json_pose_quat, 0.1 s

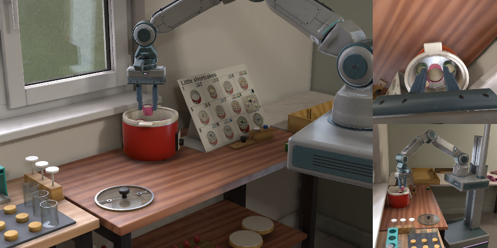R 667 135 856, -1 0 -100, 88 47 -1, 34. Base. Camera -368 1485 1343, 53 -79 -31, -83 -55 -1
{"arm": {"position": [0.667, 0.135, 0.856], "rotation": [0.002, -0.516, -0.857, 0.003], "gripper": 0.034}, "base": [0.000, 0.000, 0.000]}

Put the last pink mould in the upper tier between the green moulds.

{"arm": {"position": [0.668, 0.132, 0.830], "gripper": 0.032}}
